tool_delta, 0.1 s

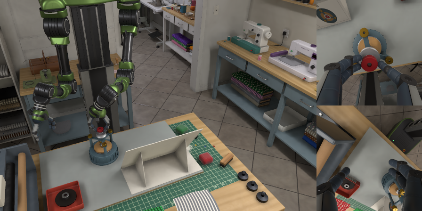R -609 900 1101, 0 100 1, 38 -1 93, 90, tips 0 -54 146, 12 53 146, -12 53 147. L -325 918 1157, 1 100 1, -100 1 -9, 36, tips 0 28 145, 12 -25 147, -12 -25 147. Base. Camera 1971, 0 55 83, 100 0 0

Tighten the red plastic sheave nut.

R500499500500500500501t500500500i500500500m500500500 L502501500499501436502t500499500m500501500 B500500500
